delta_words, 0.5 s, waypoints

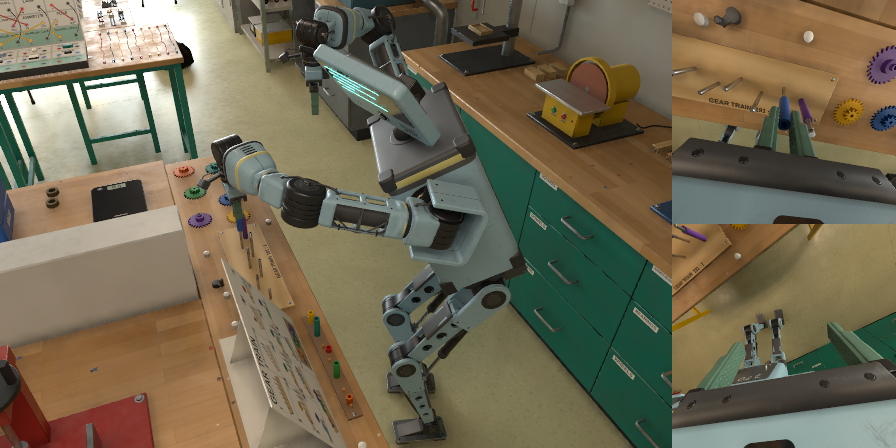R -72 769 1581, 0 100 0, -5 0 100, 110. L -293 984 1313, 0 100 0, -36 0 93, 15. Base. Camera 1131, -1 62 79, 100 1 0

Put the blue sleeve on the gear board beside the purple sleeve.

R right 0 L down 67 tipaway 0 close 8 B500500500
